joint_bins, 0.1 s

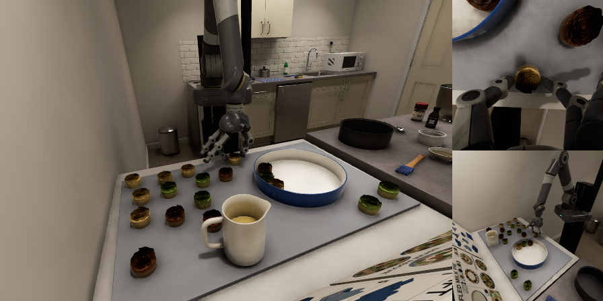R joints -15 28 3 134 -17 21 86, 419 109 52, 1 -3 -100, 46 -89 3, 50, tips 0 -37 176, 30 125 157, 0 36 178, -30 124 157. Torso joints 859. Base. Camera 1183 153 435, -90 -9 -43, -8 100 -4

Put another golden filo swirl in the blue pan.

132 126 132 129 122 129 133 58 128 128 128 128 126 130 128 128 128 128 126 129 128 128 128 128
